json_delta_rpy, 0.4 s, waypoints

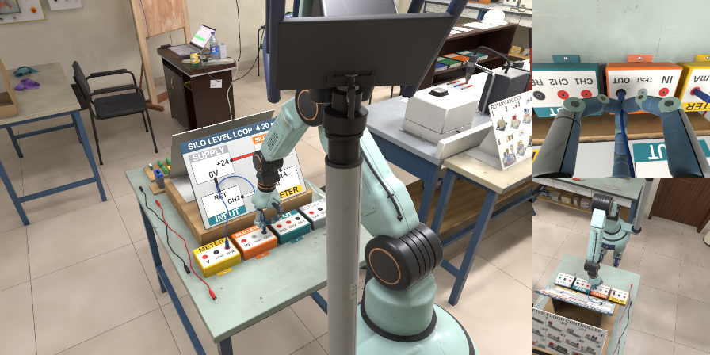R 487 44 84, 2 6 -100, 50 86 6, 3, tips 0 -8 133, 9 5 133, -9 5 133. Base. Camera -372 534 907, 73 -42 -54, -52 -86 -2

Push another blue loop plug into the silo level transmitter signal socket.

{"arm": {"position": {"x": -0.3, "y": 0.2, "z": -11.0}, "grip": 0.06, "thumb": {"thumb_x": 0.0, "thumb_y": 18.0, "thumb_z": -15.2}, "index": {"index_x": -23.8, "index_y": -13.1, "index_z": -23.4}, "middle": {"middle_x": 22.7, "middle_y": -13.2, "middle_z": -22.9}}, "base": {"forward": 0.1, "left": 0.1, "turn_left": 0.0}}
